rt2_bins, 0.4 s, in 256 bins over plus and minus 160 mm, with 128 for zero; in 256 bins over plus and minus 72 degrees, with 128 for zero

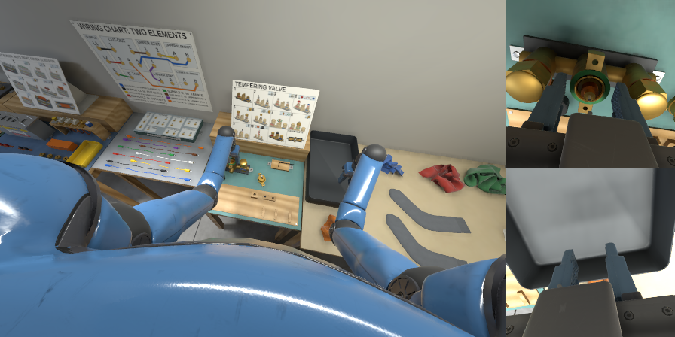R 530 -361 141, 0 0 -100, 0 -100 0, 36. L 579 228 74, 0 0 -100, -1 -100 0, 56. Base. Head 11 60. Camera 96 12 882, 49 9 -87, 19 -98 0

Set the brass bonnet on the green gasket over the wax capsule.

0 128 128 128 128 128 128 158 127 124 145 128 128 129 102 128 128 128 128 128
